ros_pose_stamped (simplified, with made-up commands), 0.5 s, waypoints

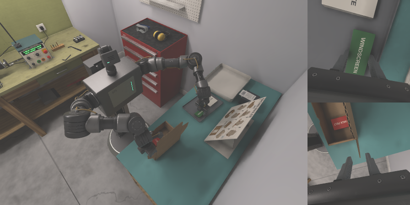R 555 -161 245, 1 10 -99, 100 -9 0, 35. L 558 424 21, 2 19 -98, 99 -11 0, 50. Base. Camera 823 -353 1098, -45 42 -79, 71 70 -3
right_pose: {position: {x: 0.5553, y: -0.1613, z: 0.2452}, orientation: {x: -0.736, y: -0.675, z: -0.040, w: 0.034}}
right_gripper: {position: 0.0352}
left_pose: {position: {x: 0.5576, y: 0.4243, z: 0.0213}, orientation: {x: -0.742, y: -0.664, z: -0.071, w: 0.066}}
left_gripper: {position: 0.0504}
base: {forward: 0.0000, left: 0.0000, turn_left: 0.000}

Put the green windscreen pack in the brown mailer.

right_pose: {position: {x: 0.5551, y: -0.1614, z: 0.2453}, orientation: {x: -0.736, y: -0.675, z: -0.040, w: 0.034}}
left_pose: {position: {x: 0.5580, y: 0.4246, z: 0.0706}, orientation: {x: -0.742, y: -0.664, z: -0.071, w: 0.066}}
left_gripper: {position: 0.0360}
